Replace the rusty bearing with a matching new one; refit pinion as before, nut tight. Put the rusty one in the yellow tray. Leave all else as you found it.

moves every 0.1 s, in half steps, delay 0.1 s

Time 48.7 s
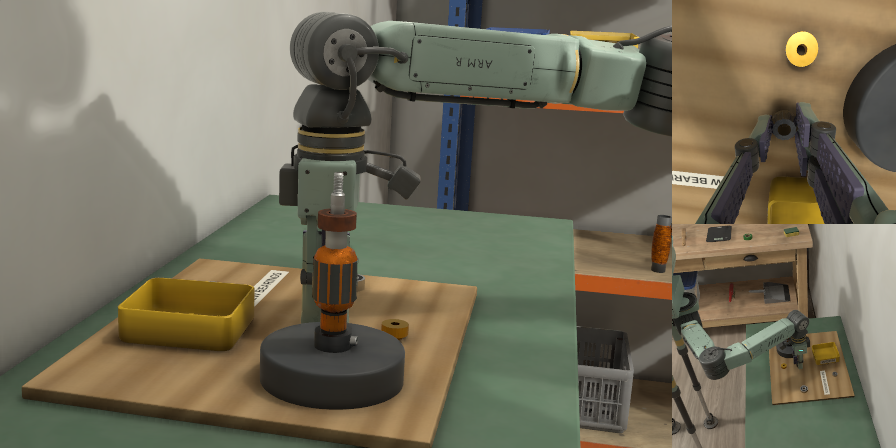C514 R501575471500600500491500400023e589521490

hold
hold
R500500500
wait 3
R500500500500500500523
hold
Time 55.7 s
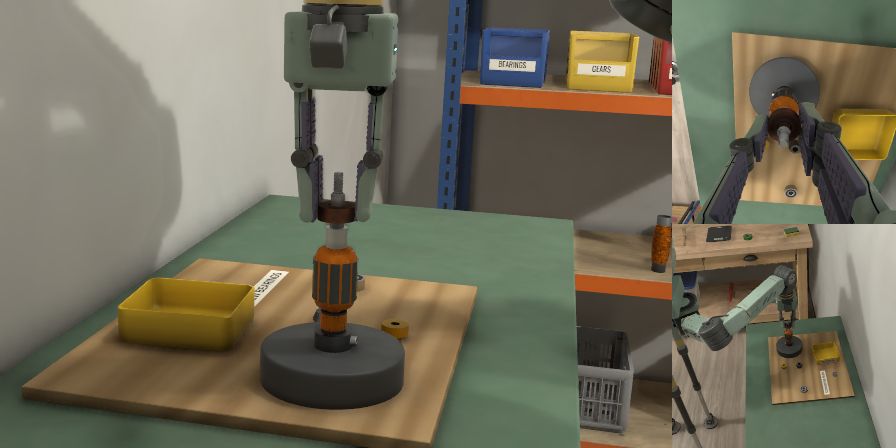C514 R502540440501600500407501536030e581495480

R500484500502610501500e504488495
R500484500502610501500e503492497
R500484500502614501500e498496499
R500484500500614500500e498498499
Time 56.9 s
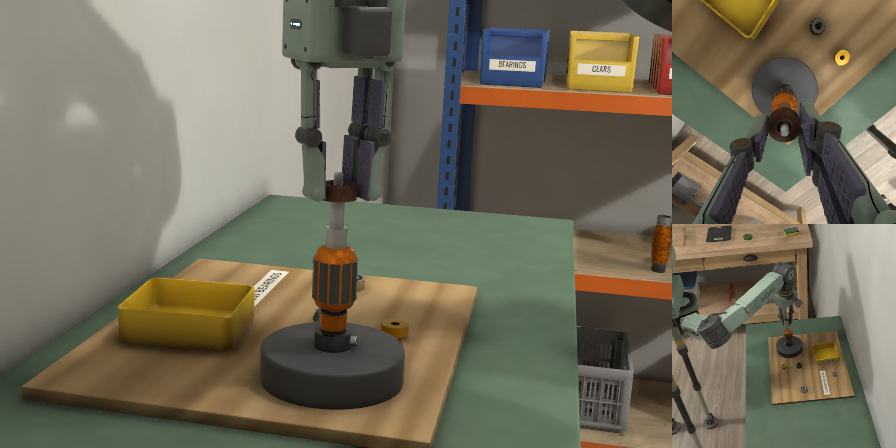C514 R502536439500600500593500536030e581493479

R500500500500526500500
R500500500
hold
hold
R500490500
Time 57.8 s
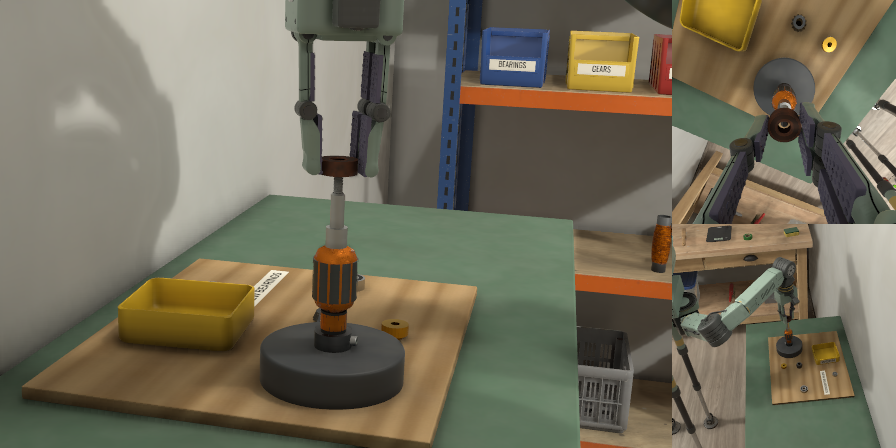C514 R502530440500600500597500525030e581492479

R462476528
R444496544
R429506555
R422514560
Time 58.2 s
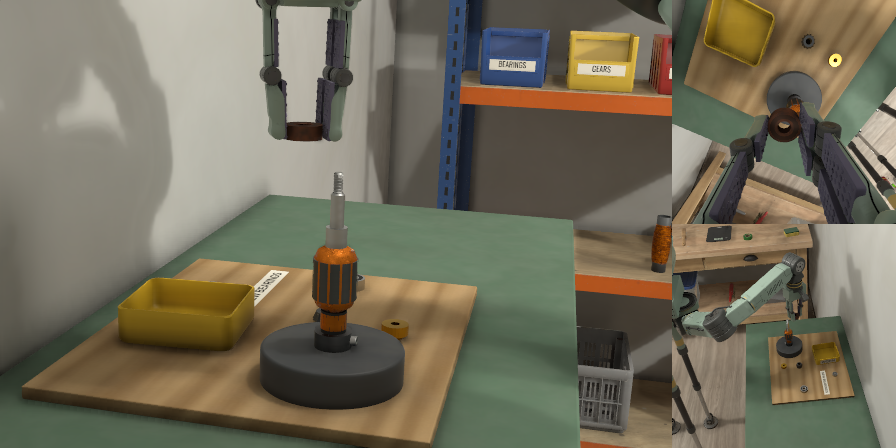C514 R492525447500600500597500525030e575490476

R422520560
R426534558
R430550553
R445568542
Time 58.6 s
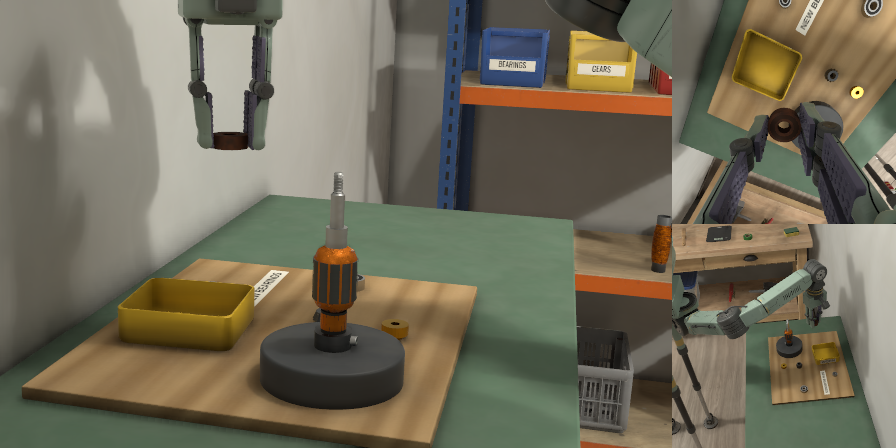C514 R474532461501600499597499525030e560497471

R458584533
R475594520
R488600508
R496592502
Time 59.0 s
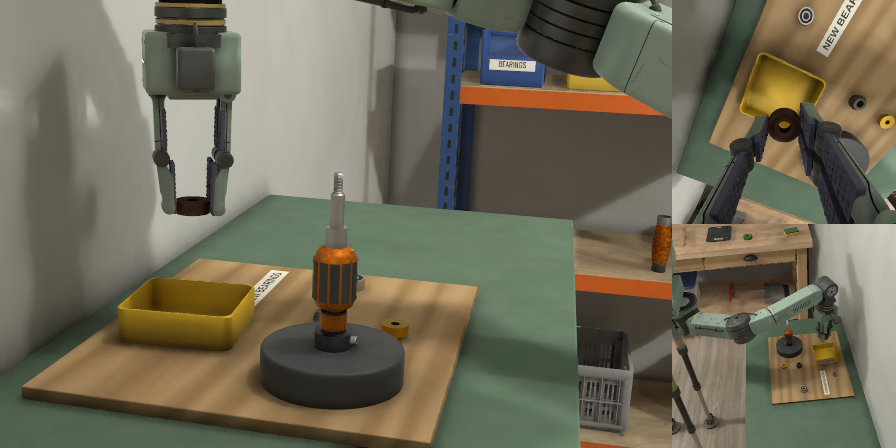C514 R468552466500600500597500525030e557506473

R500576500
R501552498
R500530500
R500514500e497514503
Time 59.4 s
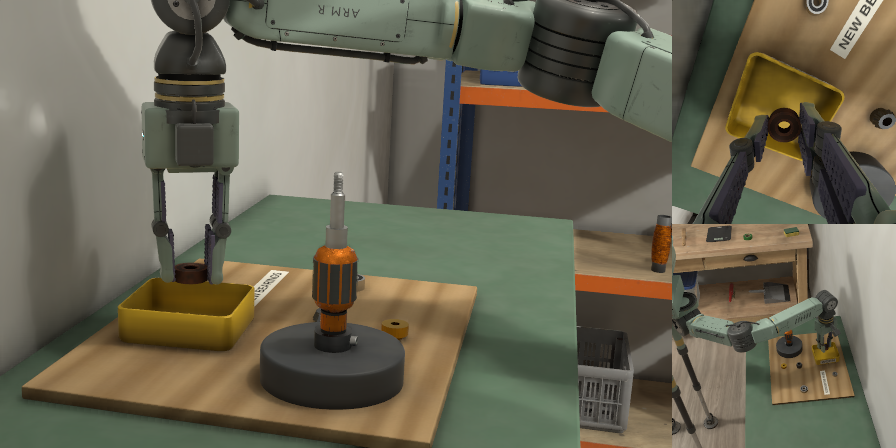C514 R468564466500600500597500525030e558511475

hold
hold
hold
R500512500
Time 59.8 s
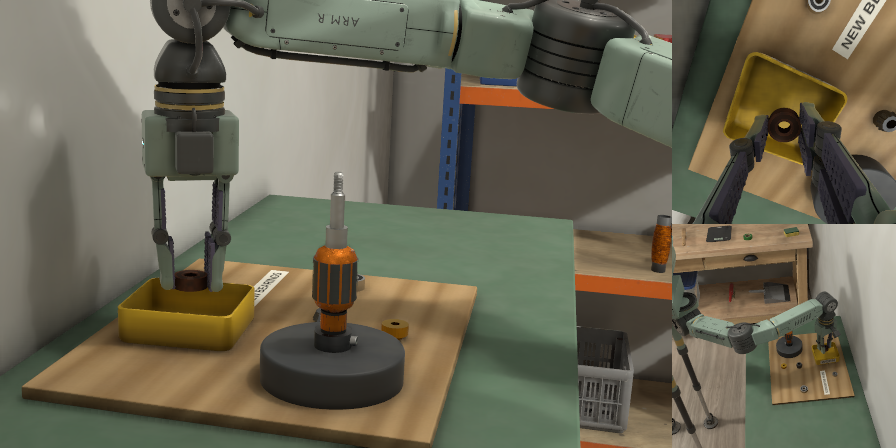C514 R468565466500600500597500525030e558513475

R500526500
R502542501
R500546500
R501536498
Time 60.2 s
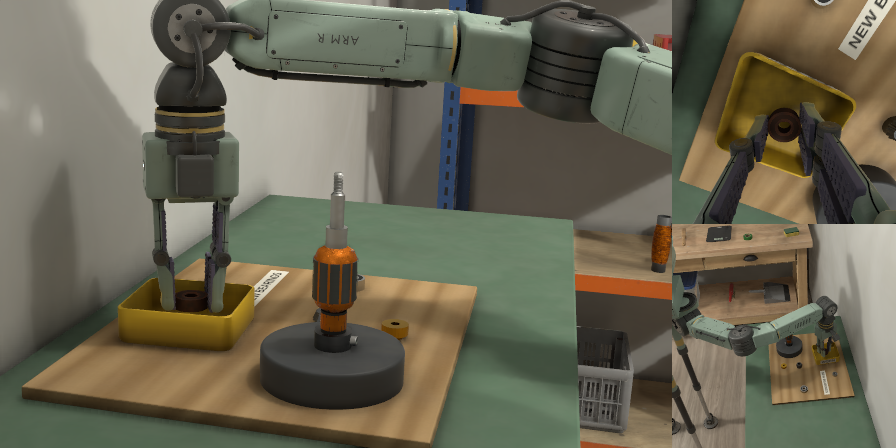C514 R468571466500600500597500525030e558515476

R501522498500498500500
R500508500
hold
hold
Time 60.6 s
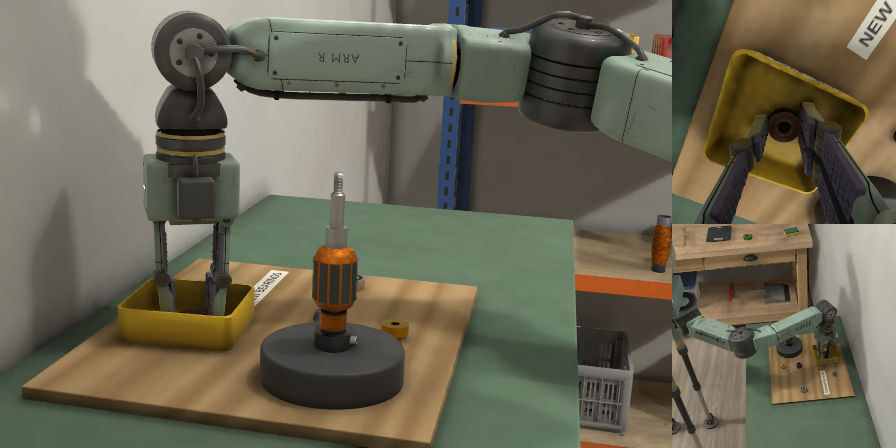C514 R468575466500600500597500526030e558518477

R499502502500500500516
R499498502
R500488500
R500476500
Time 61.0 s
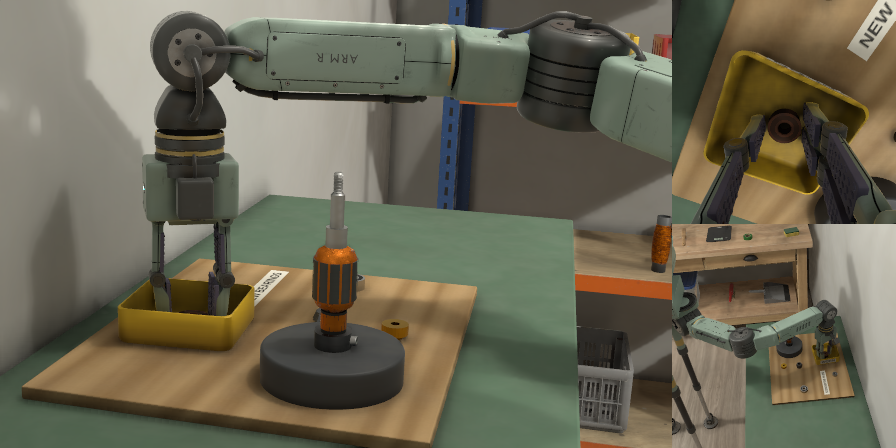C514 R468574466500600500597500526045e558517477

R500456500
R503444503
R514450512
R527466526
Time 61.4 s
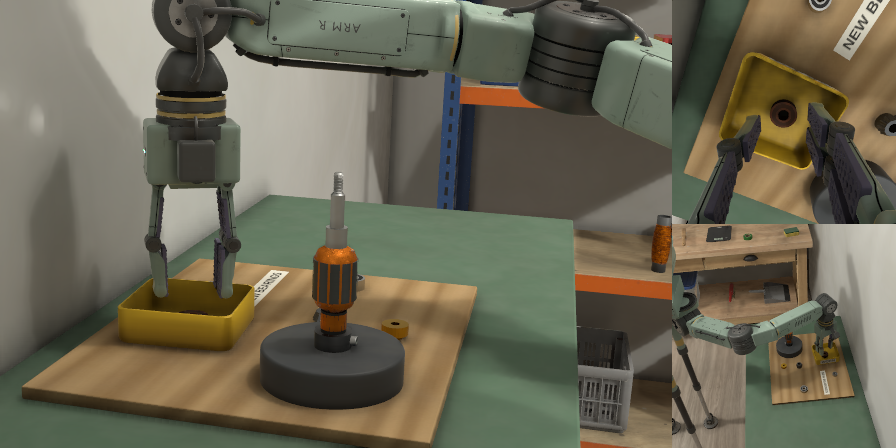C514 R469565466500600500597500526046e558513476

R546486545
R561500561
R570506569
R572506567
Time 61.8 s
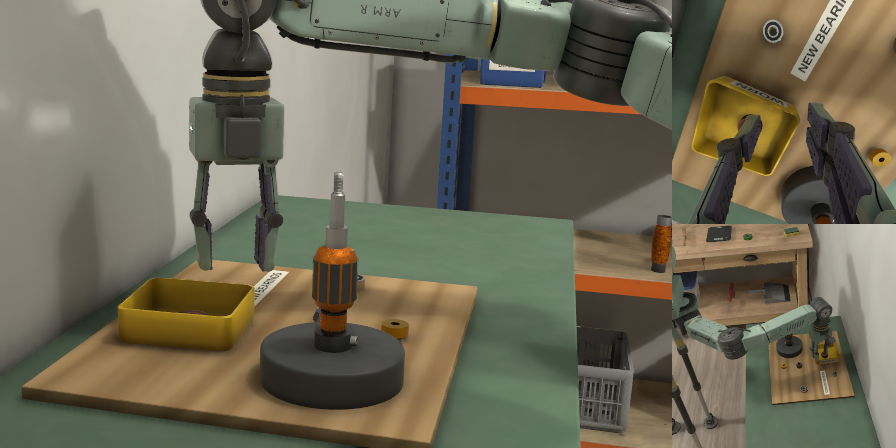C514 R481563478500600500597500526046e571511483

R573506571
R572506570498502499500
R572506570
R570508569
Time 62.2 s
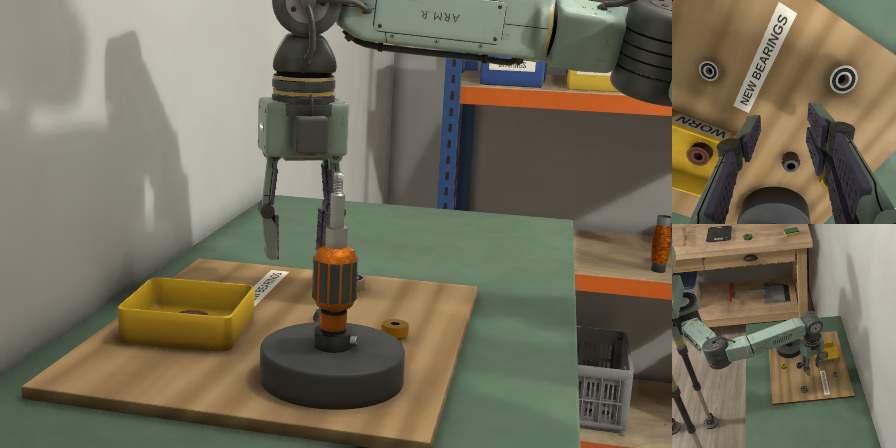C514 R495564492500600500597500525046e583512487

R559514557
R544520544
R524522524
R511522509
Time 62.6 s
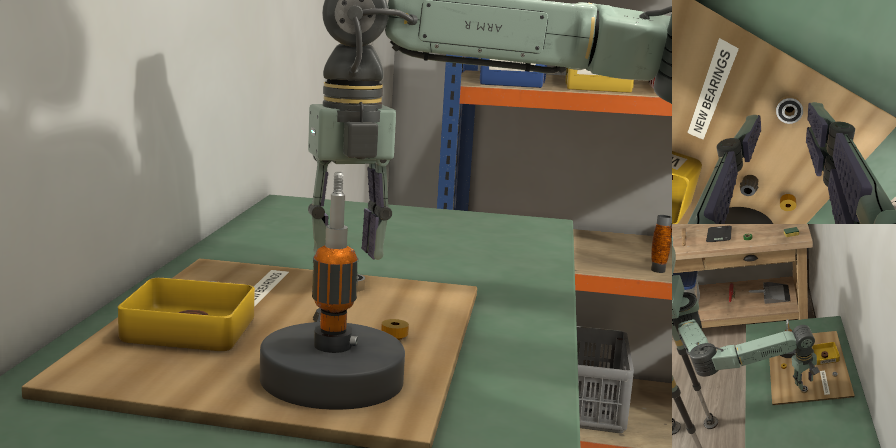C514 R507568503500600500597500525046e596514490

R503514503e503514503
hold
hold
hold
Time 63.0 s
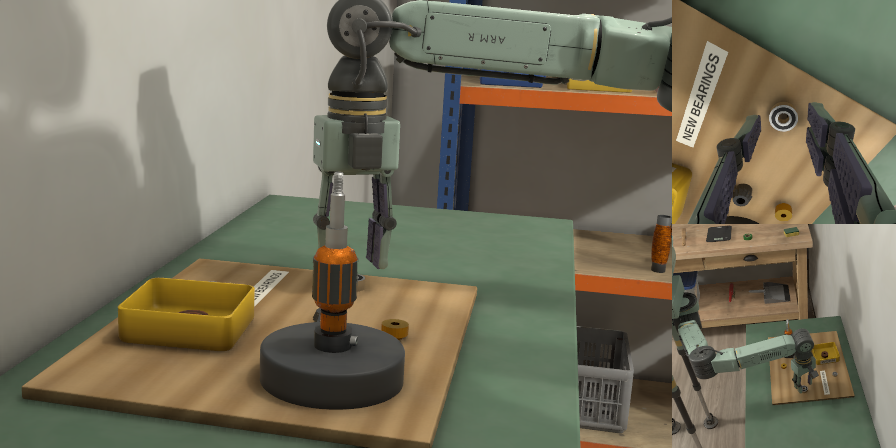C514 R507570504500600500597500525046e597516490

R500506497
R501512498
R500522500
R500528500
R500524500
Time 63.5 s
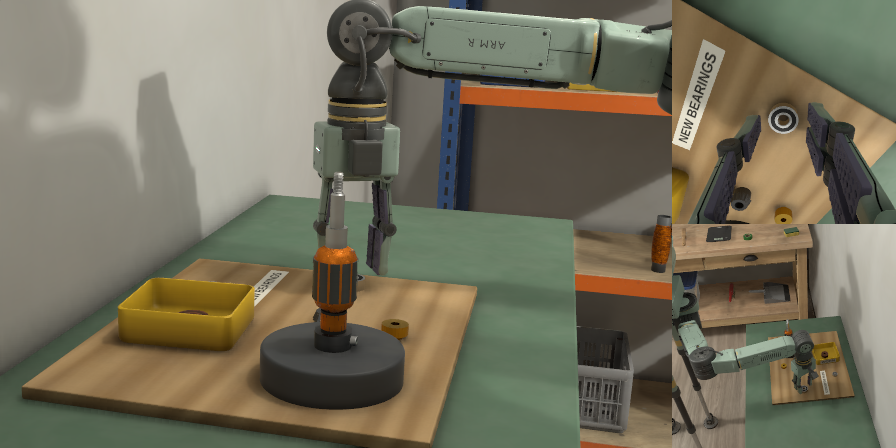C514 R508573504500600500597500525046e597518491

R500516500
hold
hold
hold
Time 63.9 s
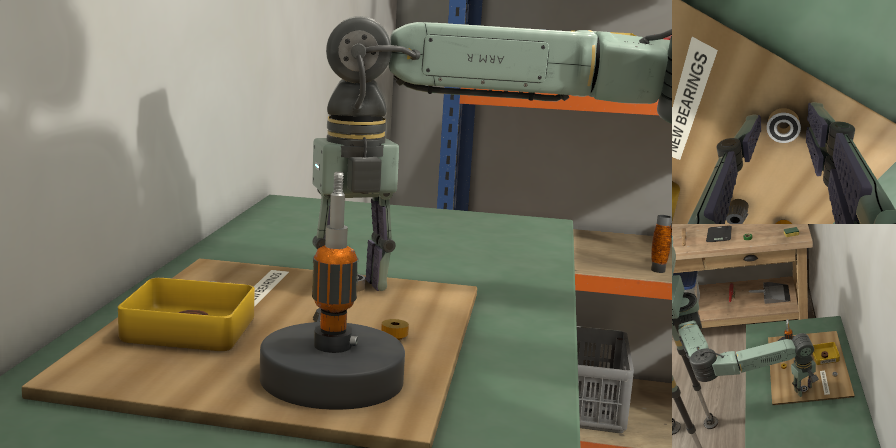C514 R508576504500600500597500525046e597519491

R500500500500500500474
hold
hold
hold
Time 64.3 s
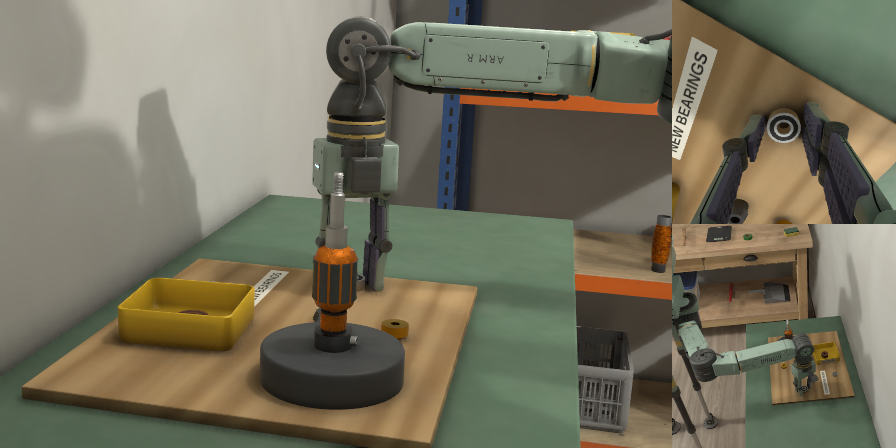C514 R507576504500600500597500525031e597519491

hold
hold
hold
hold
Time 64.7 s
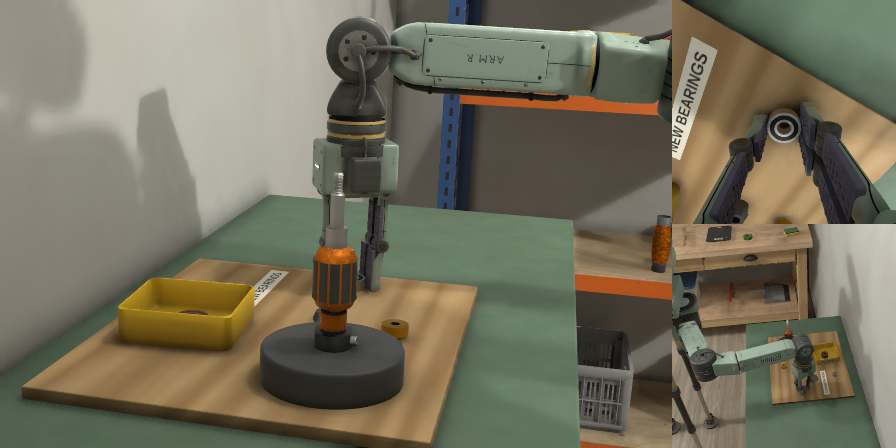C514 R507576504500600500597500525030e597519491

hold
hold
R500494500
R500484500
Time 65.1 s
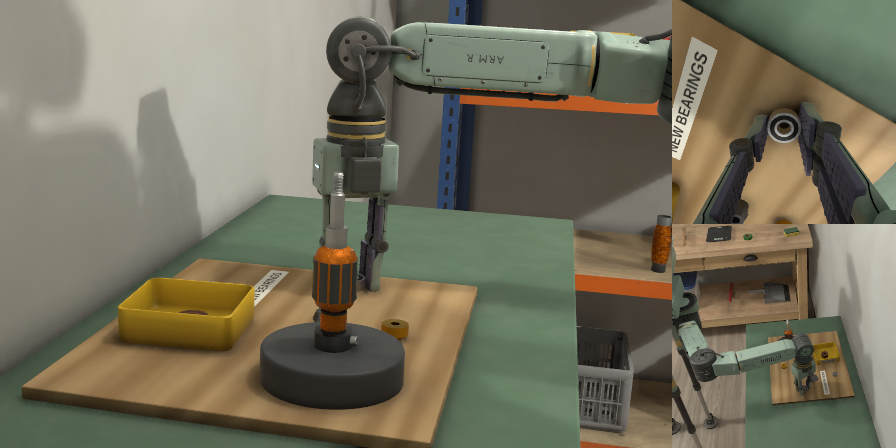C514 R508576504500600500597500525030e597519491

R500464500
R500442500
R500420500
R500406497
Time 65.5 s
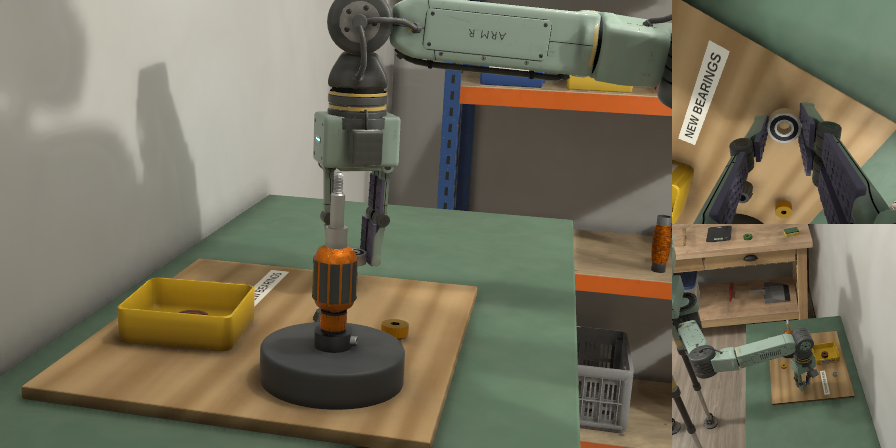C514 R508564504500600500597500525030e596513490

R499402486
R498404472
R497410455
R494424437
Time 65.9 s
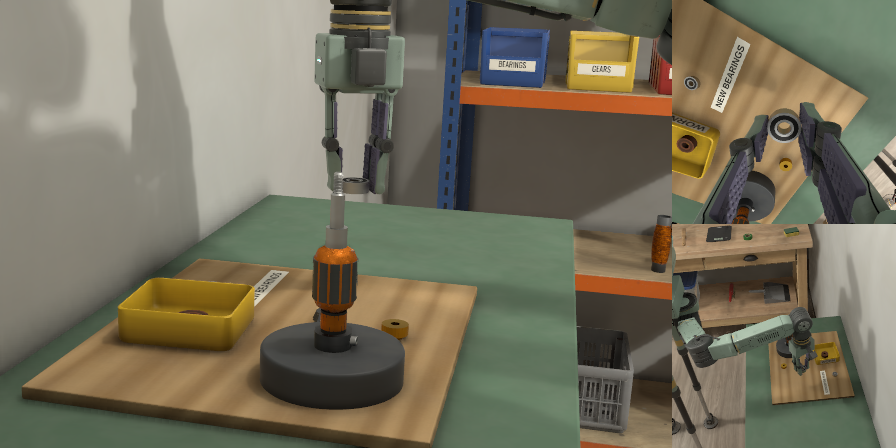C514 R507543498500600500597500525030e595502486

R493440420
R492458408
R490468401
R491476400
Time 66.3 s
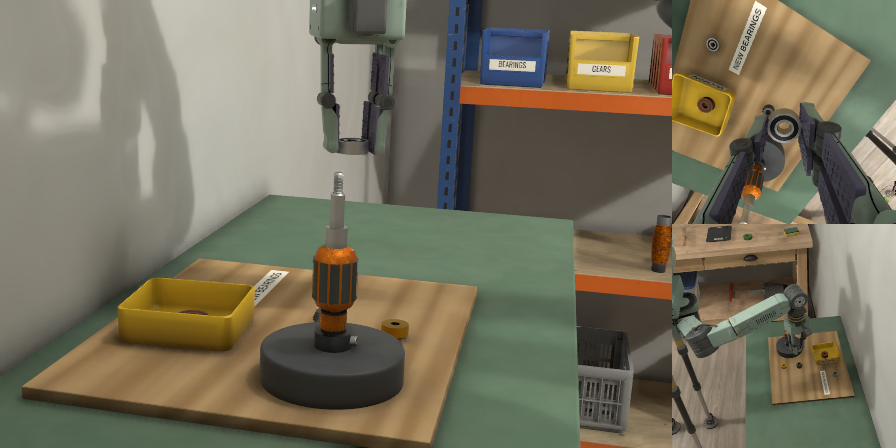C514 R505533478500600501597500525030e593495483

R493478398e481484489
R491478397
R491478400
R491478403
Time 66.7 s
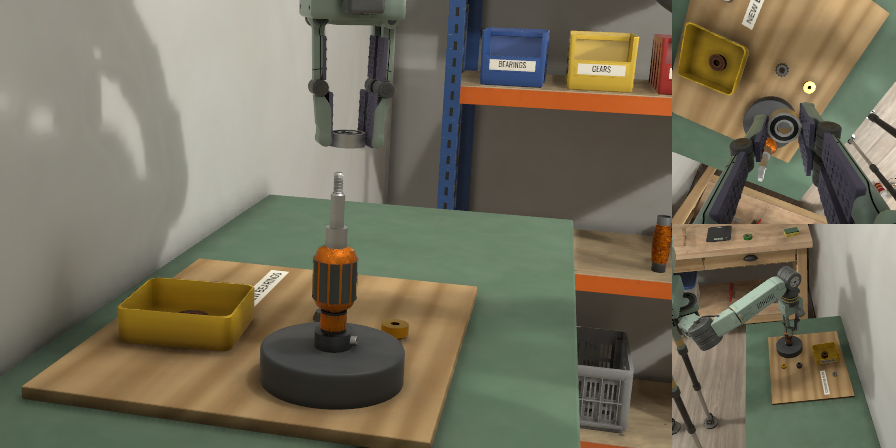C514 R504528456500600501597500525030e588490480

R492482411e466492487
R493494428e463514497
R495508451e472518502
R497518476
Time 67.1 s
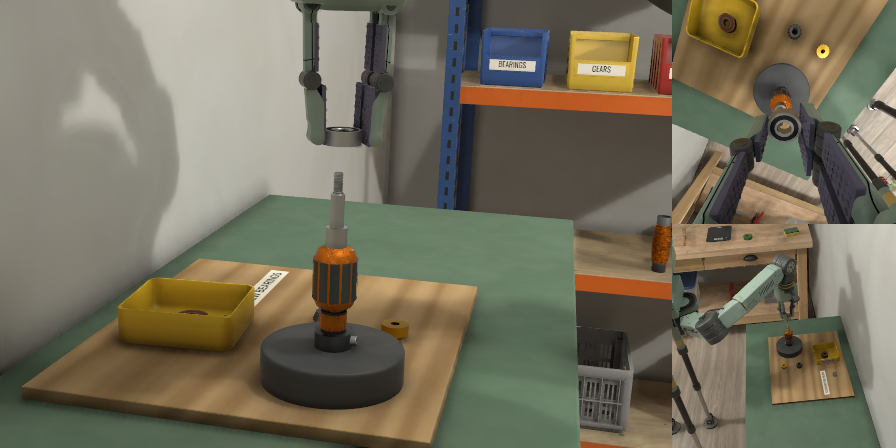C514 R502526440500600500597500525030e581490478

R499516492
hold
hold
R500500503
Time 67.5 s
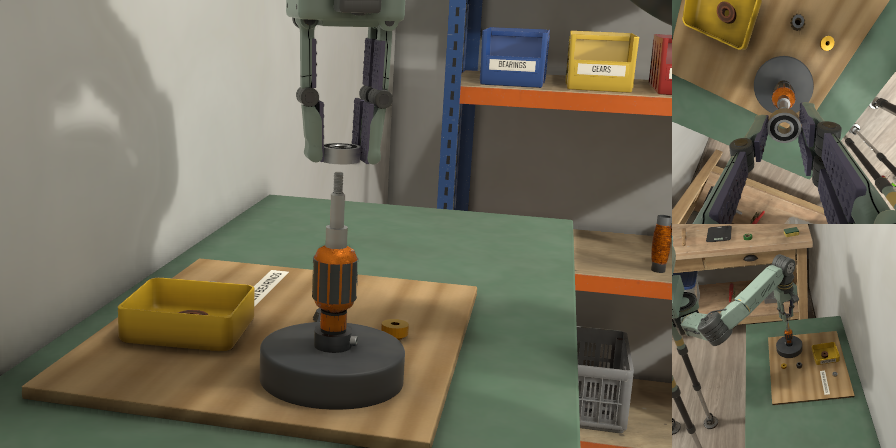C514 R502528439500600500597500525030e580491478

hold
hold
R500510500
R498520499
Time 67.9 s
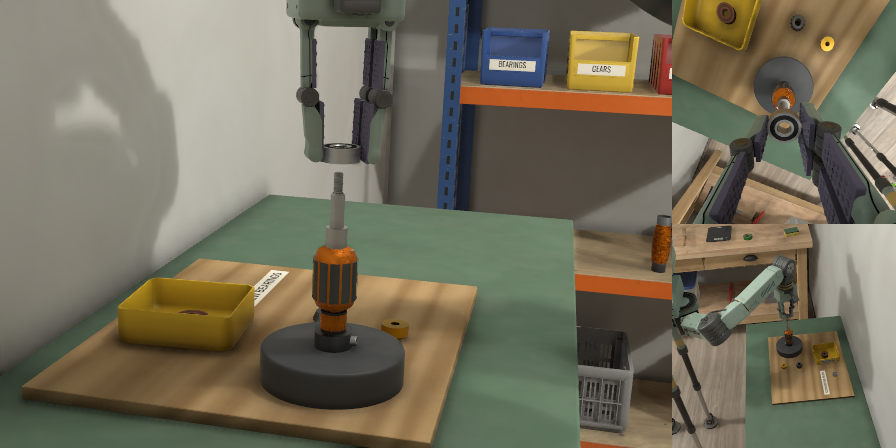C514 R502529439500600500597500525030e581492478

R498528499
R500532500
R500528500
R500522500
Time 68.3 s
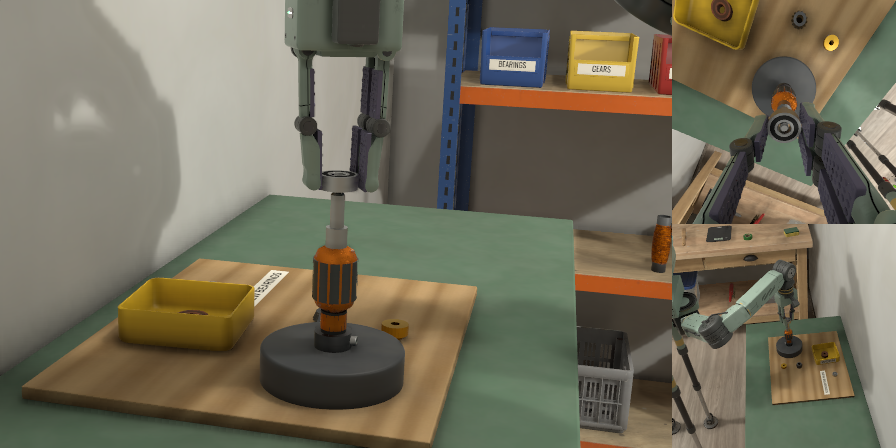C514 R502535439500600500597500525030e581494479

R500520500
R500520500
R500518500
R500516500500496500500
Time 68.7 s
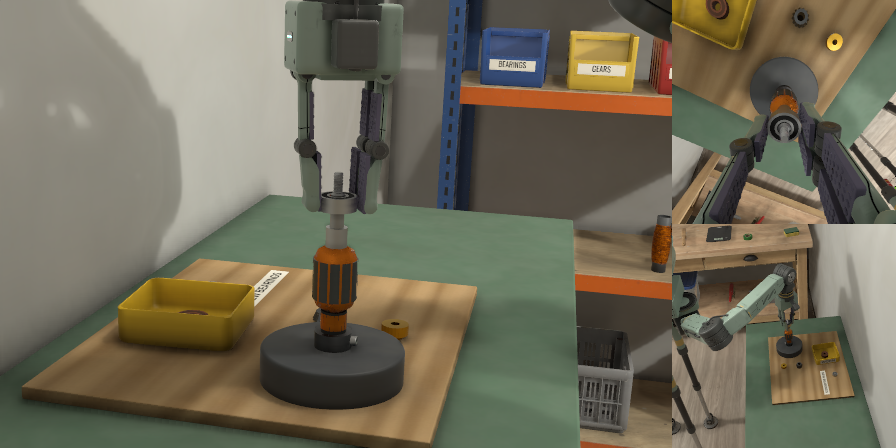C514 R502539439500600500597500525030e581495480

R500518500500476500500
R500520500500452500500
R500520500500422500500
R500522500500400497500
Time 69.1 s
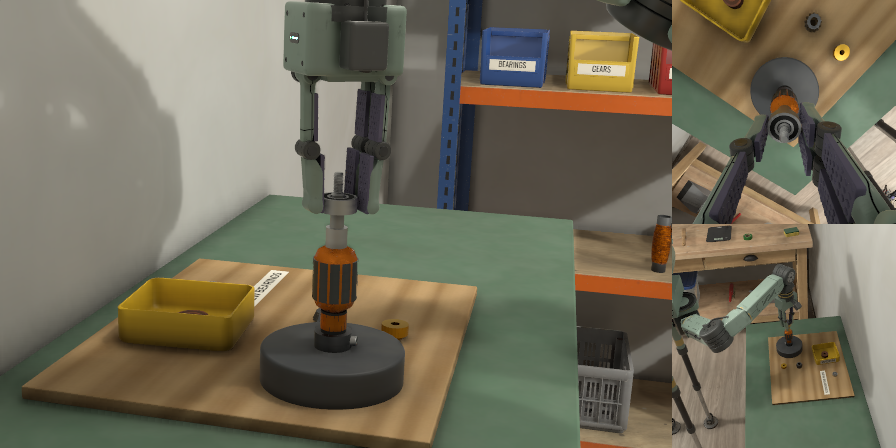C514 R502539439499600500584501555030e580499482

R500522500500390497500
R500522500500386500500e495524506
R500522500500386500500e502512504
R500522500501388498500e502504501
